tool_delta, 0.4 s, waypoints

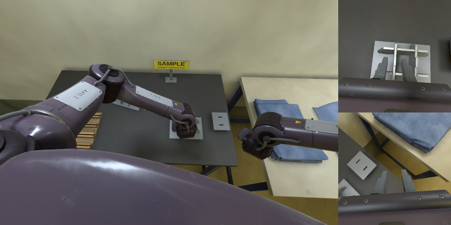R 352 611 219, 42 82 39, 68 0 -73, 30. L 70 718 351, 2 83 55, 100 0 -4, 30. Base. Camera 1626, 0 87 50, 100 0 0

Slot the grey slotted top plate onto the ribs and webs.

R500500500500500500500 L534450448505501494500 B500500500
